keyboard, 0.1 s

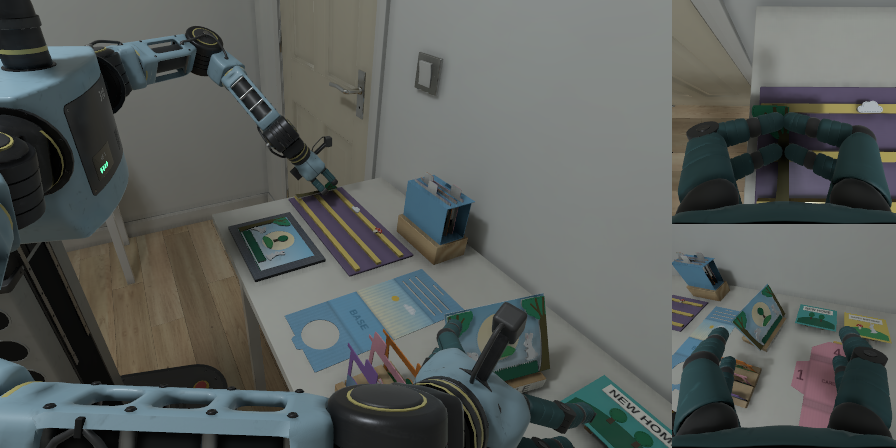R 171 342 241, 63 51 59, 68 0 -73, 112, tips 19 -66 131, 19 66 131, -19 66 131, -19 -66 131. L -6 543 999, 54 80 28, 45 0 -89, 0, tips 19 6 108, 19 -7 108, -19 -9 110, -19 9 110. Base. Camera 565, 1 56 83, 100 -3 0

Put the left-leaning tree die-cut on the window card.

L> r1 s3
